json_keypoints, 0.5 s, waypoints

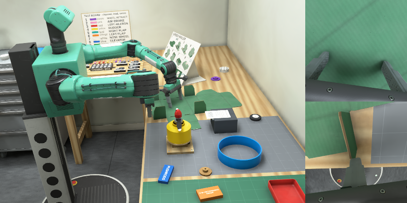R 464 -79 32, -1 0 -100, 0 -100 0, 0. L 636 64 19, 13 -12 -98, -70 -71 -1, 104. Base. Camera 346 -1496 809, 9 89 -44, 99 -13 -7
{"right": {"points": [465.9, -78.8, 152.4, 464.3, -69.2, 32.4, 464.3, -89.2, 32.5]}, "left": {"points": [620.1, 78.4, 136.9, 592.2, 19.7, 18.5, 679.5, 107.9, 19.3]}, "base": [0.0, 0.0, 0.000]}

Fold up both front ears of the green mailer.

{"right": {"points": [465.8, -78.8, 145.5, 464.5, -69.2, 25.5, 464.5, -89.2, 25.5]}, "left": {"points": [619.6, 78.4, 125.0, 591.6, 19.8, 6.6, 678.9, 107.9, 7.2]}, "base": [-0.1, 0.0, 0.000]}
